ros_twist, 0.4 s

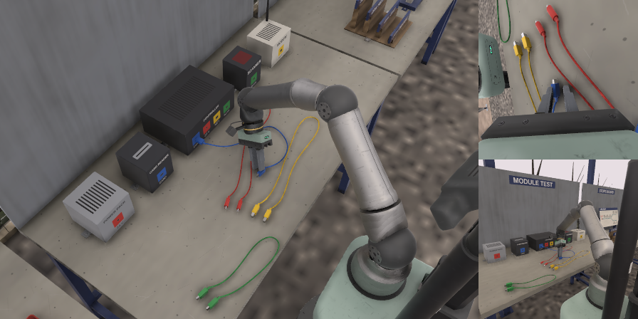R 511 -122 26, -42 37 -83, 87 -11 -48, 20. Camera 73 654 1217, 34 -51 -79, -83 -56 1

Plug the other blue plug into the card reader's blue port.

twist: {linear: {x: -0.018, y: 0.003, z: -0.004}, angular: {x: -0.01, y: 0.03, z: 0.00}}
gripper: {position: 0.020}
